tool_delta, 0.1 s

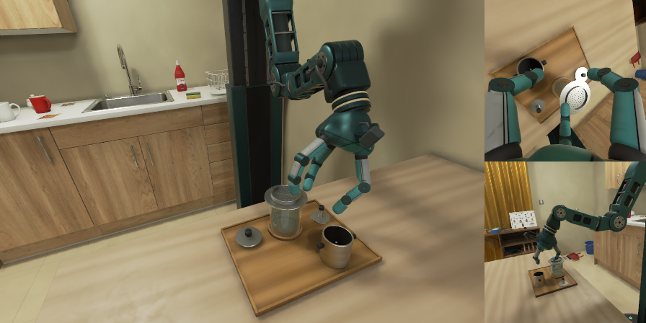R 119 248 350, -46 86 -23, -74 -24 62, 79, tips 0 -48 153, 42 24 153, -42 24 153. Base. Camera 393, -3 45 89, 100 6 0

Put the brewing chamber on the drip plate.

R502475503492519496501t500500500i499500500m500500500 B500500500
